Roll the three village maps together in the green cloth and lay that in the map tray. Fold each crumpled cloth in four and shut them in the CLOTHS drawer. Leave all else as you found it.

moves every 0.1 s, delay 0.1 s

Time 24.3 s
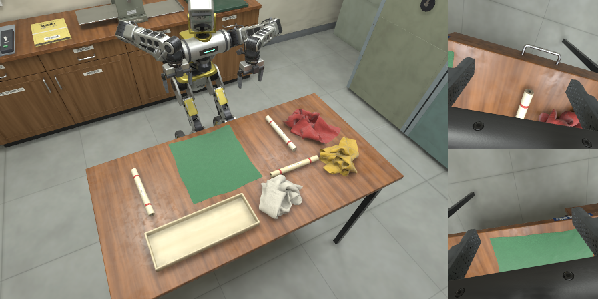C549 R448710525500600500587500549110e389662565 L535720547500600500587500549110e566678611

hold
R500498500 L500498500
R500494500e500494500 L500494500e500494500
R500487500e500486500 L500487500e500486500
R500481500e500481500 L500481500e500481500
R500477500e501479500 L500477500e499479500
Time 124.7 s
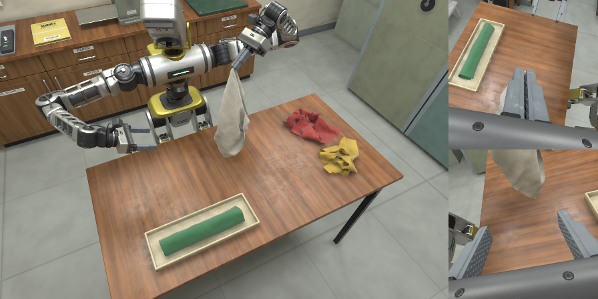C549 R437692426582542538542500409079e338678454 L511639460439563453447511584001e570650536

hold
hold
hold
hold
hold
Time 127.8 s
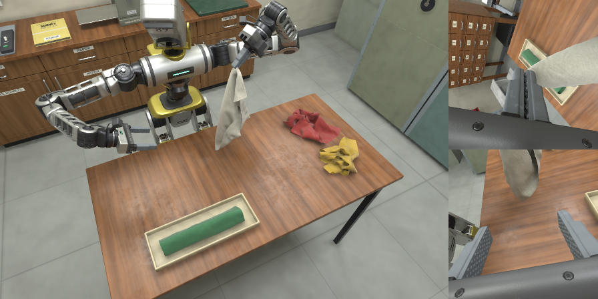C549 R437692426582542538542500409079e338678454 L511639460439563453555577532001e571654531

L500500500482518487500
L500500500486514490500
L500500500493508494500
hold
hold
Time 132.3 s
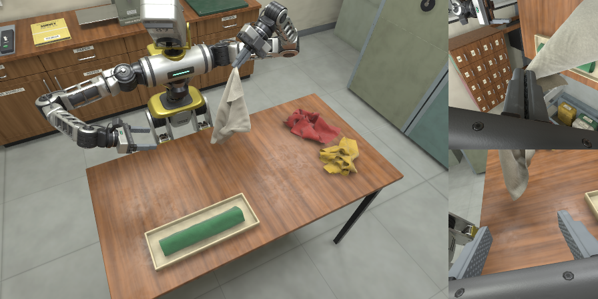C549 R437692426582542538542500409079e338678454 L511639460439563452573568496001e571656528

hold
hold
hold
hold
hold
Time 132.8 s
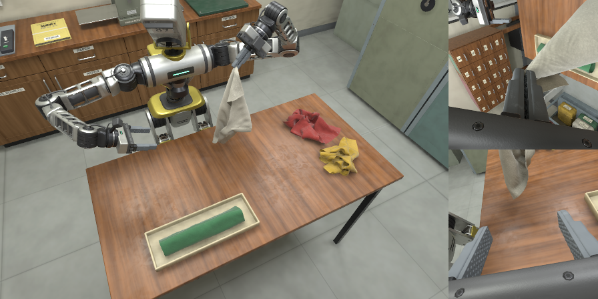C549 R437692426582542538542500409079e338678454 L511639460439563452573568496001e571656528

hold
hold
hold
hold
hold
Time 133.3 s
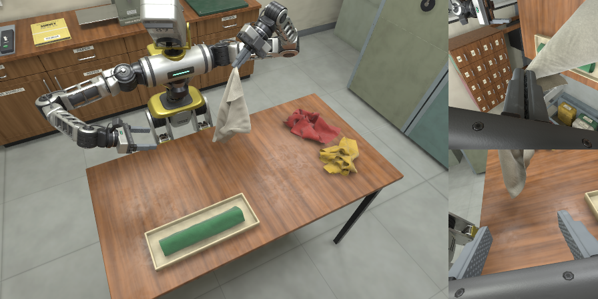C549 R437692426582542538542500409079e338678454 L511639460439563452573568496001e571656528

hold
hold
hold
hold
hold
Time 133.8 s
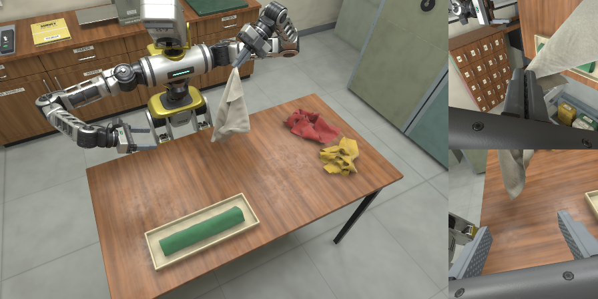C549 R437692426582542538542500409079e338678454 L511639460439563452573568496001e571656528

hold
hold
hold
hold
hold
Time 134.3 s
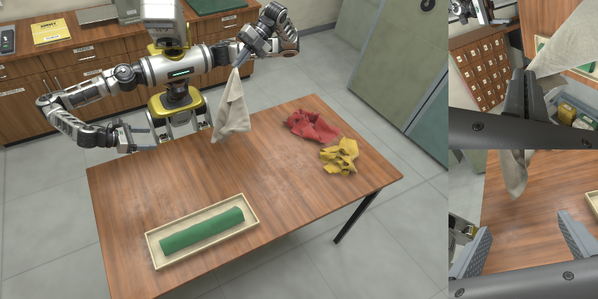C549 R437692426582542538542500409079e338678454 L511639460439563452573568496001e571656528

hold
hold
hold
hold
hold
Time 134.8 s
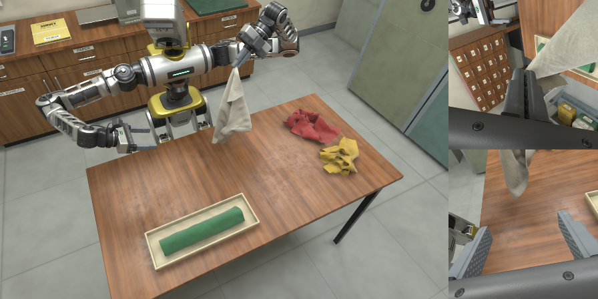C549 R437692426582542538542500409079e338678454 L511639460439563452573568496001e571656528

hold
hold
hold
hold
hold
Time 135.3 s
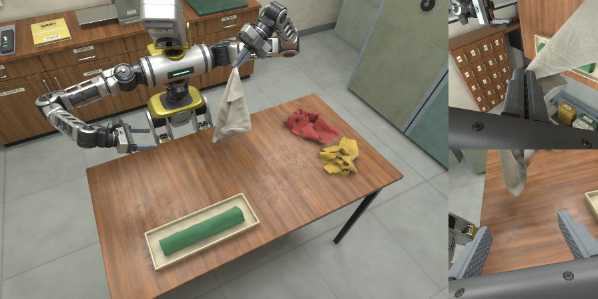C549 R437692426582542538542500409079e338678454 L511639460439563452573568496001e571656528

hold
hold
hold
R503498503500500499500 L500500500505495503500e500497503
R505495507501500497500 L500500500510489508500
R507493509501501497500 L500500500516484512500
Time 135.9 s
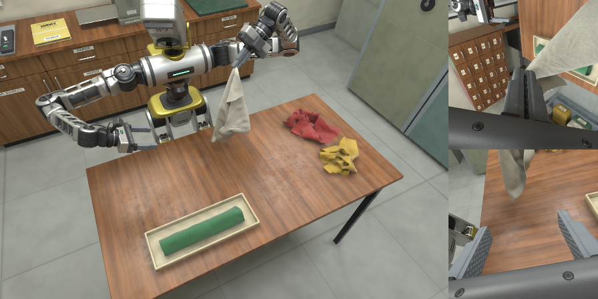C549 R438691427583541538542500409079e338678454 L511639460439563452570571504001e571656529

R508492509501501497500 L500500500521479516500
R509491510502501496500 L500500500524475519500
R509490511502501495497 L500500500526472521500e499492509
R510489512502501495500 L500500500528471521500
R511489513502501495500 L500499500528472522500
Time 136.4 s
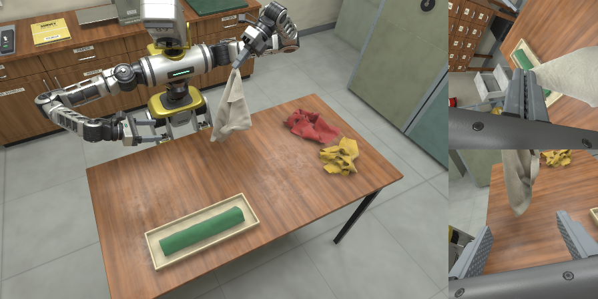C549 R442686433586534537540500408076e337678455 L511639460439563452530574561001e571653532

R511489513502501494500 L500500500527471522500
R512488513502501494500 L500500500528471522500
R512487514503501494500 L500500501528471522500
R512487514503502494497 L500500500528471521500
R512488514502502494500 L500500500528471521500e498492507
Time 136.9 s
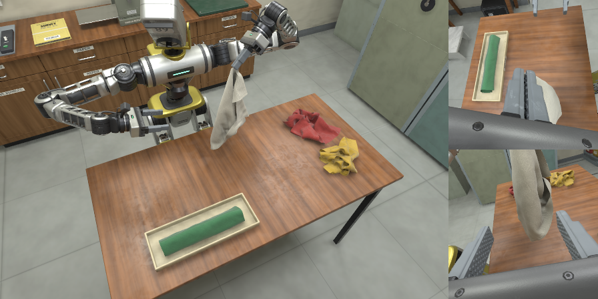C549 R449680440590522537538500407076e337677455 L511639460439563453463530588001e570651535

R511488514502501495500 L500499500528471522500
R511488513502501495500 L500500500527471522500
R511488512502501494500 L500500500527472521500
R511488513502501494500 L500500500527473520500
R510489512502501495500 L500500500526474520500
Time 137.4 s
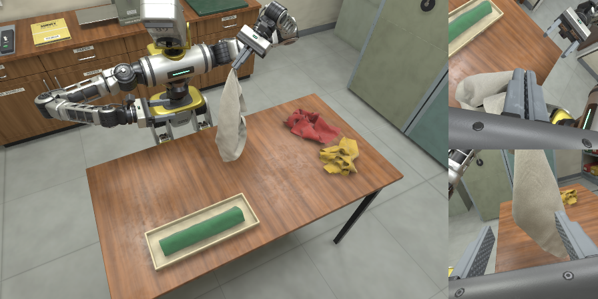C549 R455673448593511535535499406073e337677455 L511639460439563453423465553001e569647538

R509490511502501496500 L500500500524475519500e497493507
R509491510502501496497 L500500500522476517500
R507492509502501496500 L500499500520479515500
R506493507501501497500 L500500500518482514500
R506494506501501497500 L500500500514486511500
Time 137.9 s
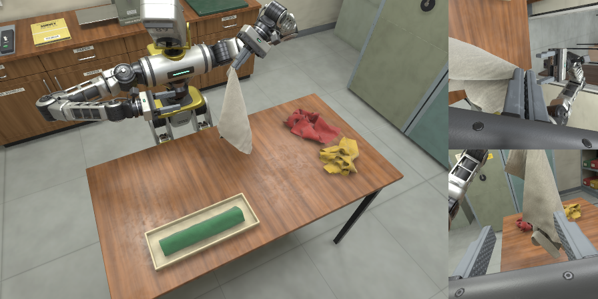C549 R460668453594503533533500406070e339679453 L511639460439563453430429496001e568645541

R505495505 L500500500510489508500
R502498503501500499500 L500500500506494504500
hold
L500500500500500500500
hold
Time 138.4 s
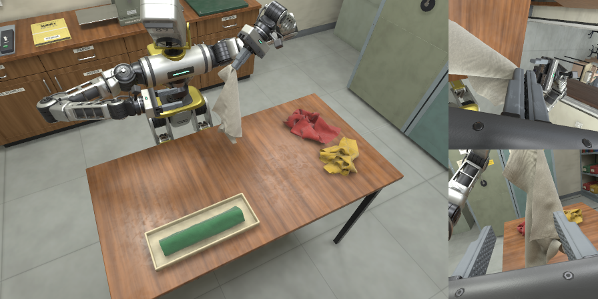C549 R461667455594500533533501406070e340680451 L511639460439564453439424477001e568644541

hold
hold
hold
hold
hold
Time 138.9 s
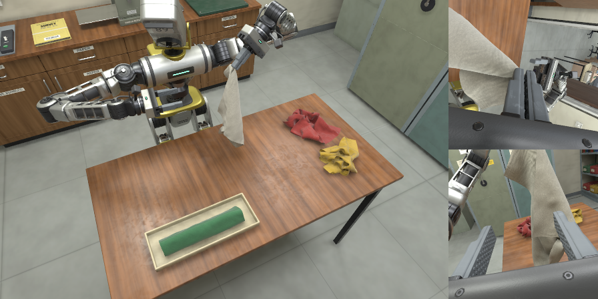C549 R461667455594500533533500406070e340680452 L511639460439563453439424478001e568644541

hold
hold
hold
hold
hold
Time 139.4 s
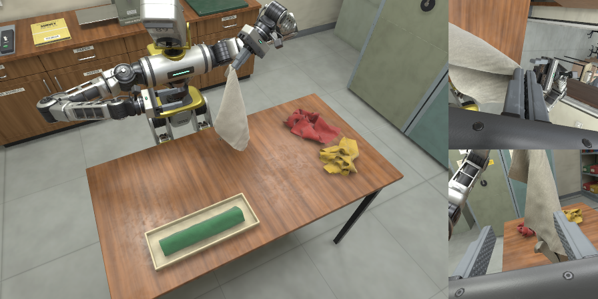C549 R461667455594500533533500406070e340680452 L511639460439563453439424478001e568644541

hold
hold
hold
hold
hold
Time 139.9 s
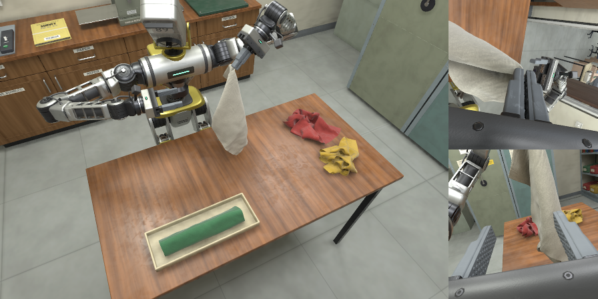C549 R461667455594500533533500406070e340680452 L511639460439563453439424478001e568644541

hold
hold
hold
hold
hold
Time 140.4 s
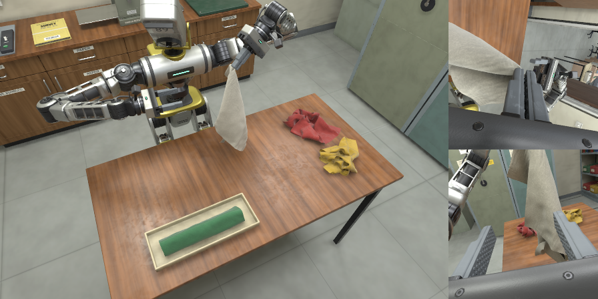C549 R461667455594500533533500406070e340680452 L511639460439563453439424478001e568644541

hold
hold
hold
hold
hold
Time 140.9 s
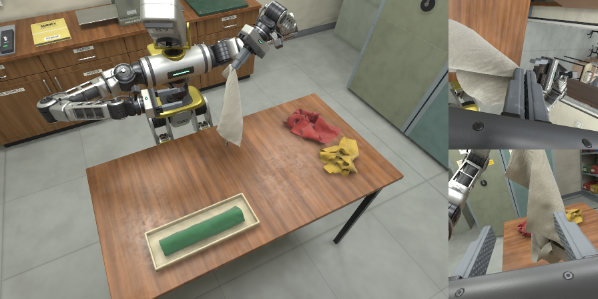C549 R461667455594500533533500406070e340680452 L511639460439563453439424478001e568644541

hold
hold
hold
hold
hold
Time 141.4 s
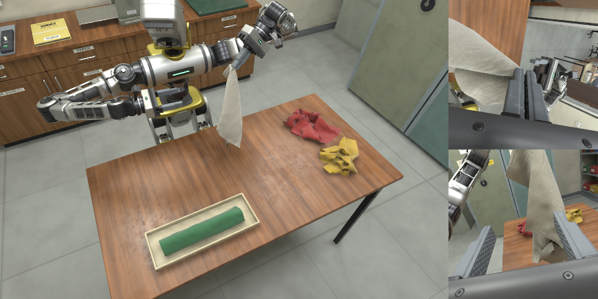C549 R461667455594500533533500406070e340680452 L511639460439563453439424478001e568644541

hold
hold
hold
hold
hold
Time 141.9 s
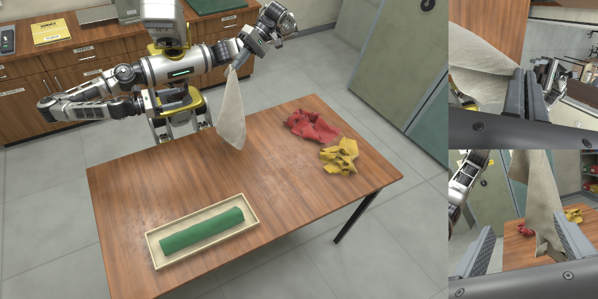C549 R461667455594500533533500406070e340680452 L511639460439563453439424478001e568644541

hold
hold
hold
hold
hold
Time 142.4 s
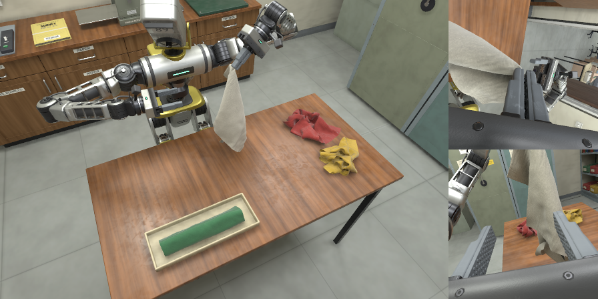C549 R461667455594500533533500406070e340680452 L511639460439563453439424478001e568644541

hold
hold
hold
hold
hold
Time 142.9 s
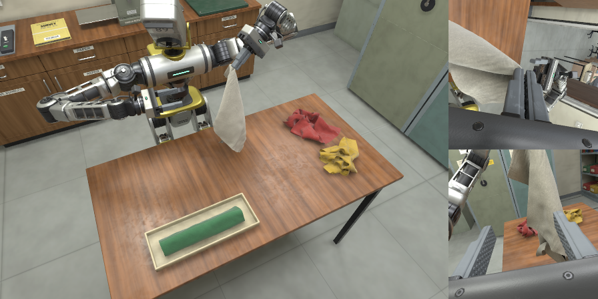C549 R461667455594500533533500406070e340680452 L511639460439563453439424478001e568644541

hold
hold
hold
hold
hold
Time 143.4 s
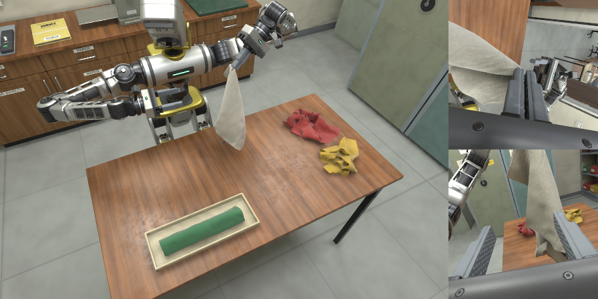C549 R461667455594500533533500406070e340680452 L511639460439563453439424478001e568644541

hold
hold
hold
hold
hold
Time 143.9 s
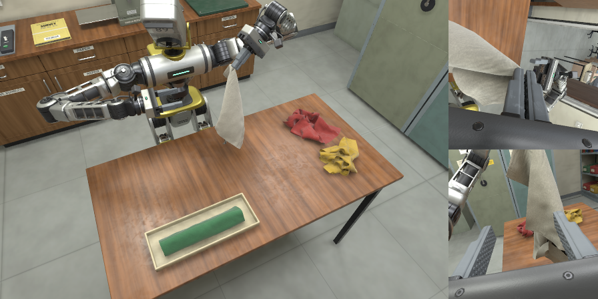C549 R461667455594500533533500406070e340680452 L511639460439563453439424478001e568644541

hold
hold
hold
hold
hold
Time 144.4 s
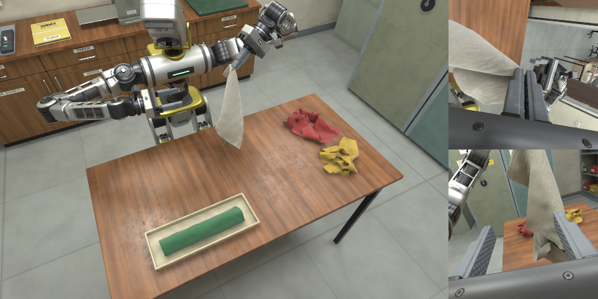C549 R461667455594500533533500406070e340680452 L511639460439563453439424478001e568644541

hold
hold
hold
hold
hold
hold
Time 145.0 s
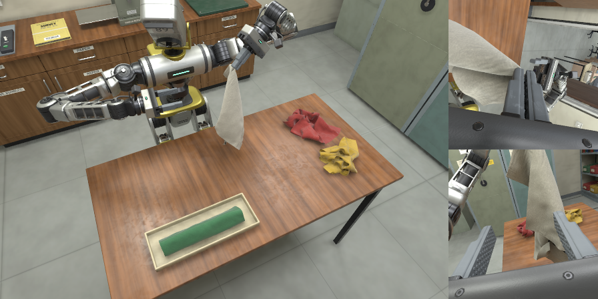C549 R461667455594500533533500406070e340680452 L511639460439563453439424478001e568644541

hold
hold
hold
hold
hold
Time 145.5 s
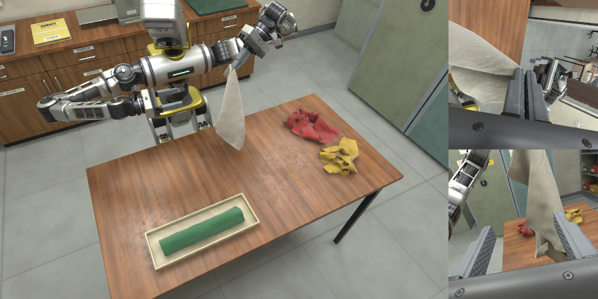C549 R461667455594500533533500406070e340680452 L511639460439563453439424478001e568644541

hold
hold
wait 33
R508497505502500501495
R516495510505500502491
R522494513508500503500e520498478
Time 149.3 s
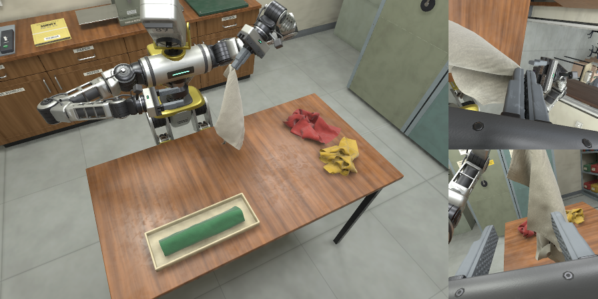C549 R464666457594500533533503406061e341680450 L510639460439563453439424478001e568644541

R526493514510500503495e523490475
R529492516511500503500e527482474 Le500499500
R530491518511501504495e530474475
R530491518511501504500e532464479
R529491518512500504496
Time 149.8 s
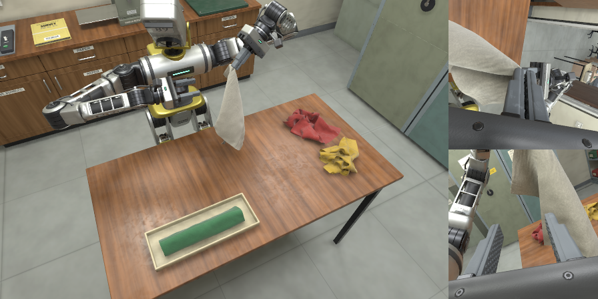C549 R479661466594500533532523408051e355673436 L510639460439563453439424478001e568644541

R527492515511500504500
R525493513509500503495
R520495511507501503500
R515496508505501502500
R507497505503500501500
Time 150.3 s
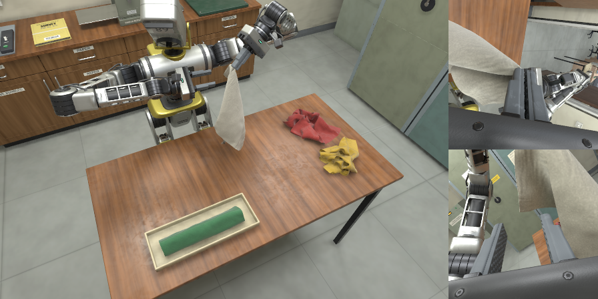C549 R492658473595500533530541414042e372653431 L511639460439563453439424478001e568644541

hold
R500500500
R500500500
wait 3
R501500500
R506500502
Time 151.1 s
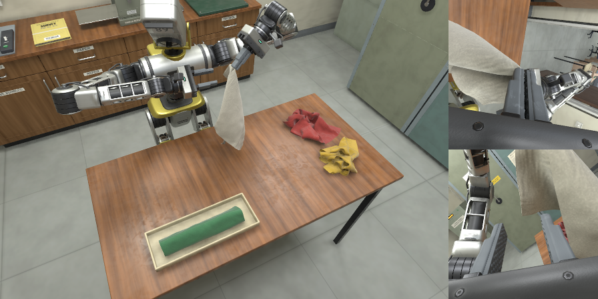C549 R494657474594500533530542414042e375650430 L511639460439563453439424478001e568644541

R512499504
R516499505
R519499505
R519499506
R517499506
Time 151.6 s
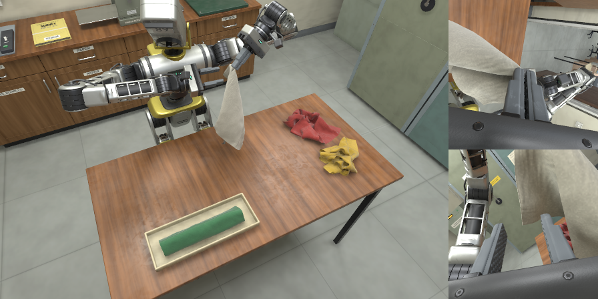C549 R500657476594500533530542415042e383646429 L511639460439563453439424478001e568644541

R513499504
R509499503
R505500501
hold
hold
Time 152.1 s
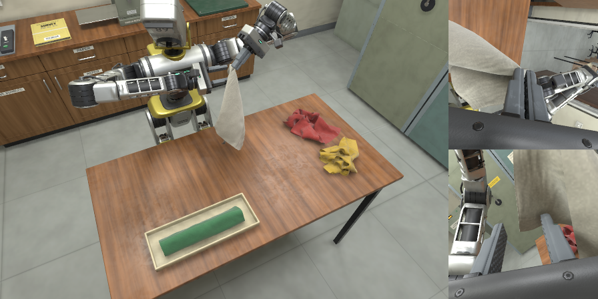C549 R507656478594500533530542414042e391643429 L511639460439563453439424478001e568644541

R499500500500500500485
hold
hold
hold
R500500500500500500486
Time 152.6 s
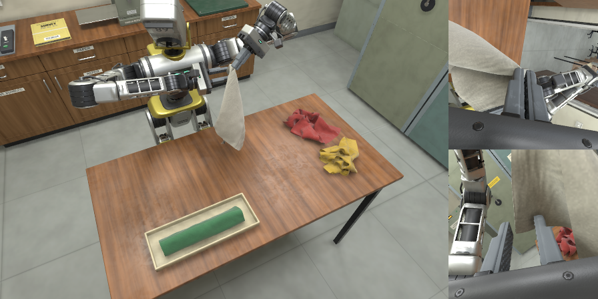C549 R507657478594500533530543415027e391643429 L511639460439563453439424478001e568644541

hold
hold
hold
R500500500500500500494
R500500500500500500494
R500500500500500500495
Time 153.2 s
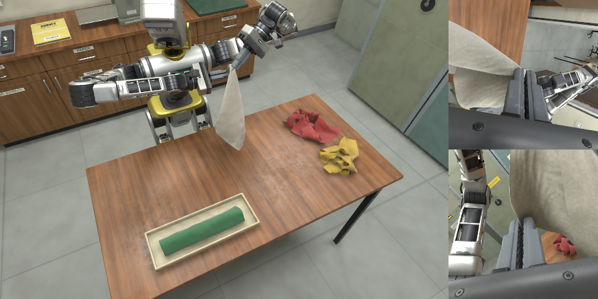C549 R507657478594500533530543414004e391643429 L511639460439563453439424478001e568644541

hold
hold
hold
hold
hold
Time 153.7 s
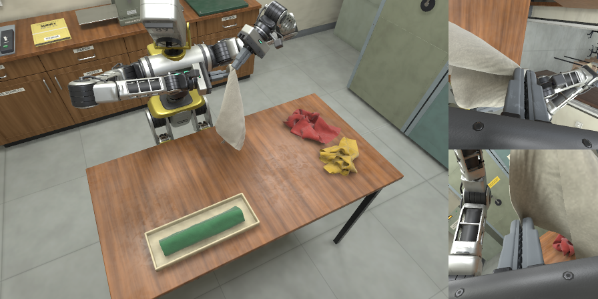C549 R507657478594500533530542414002e391643429 L511639460439563453439424478001e568644541

hold
hold
hold
hold
hold
R498494499497499502500
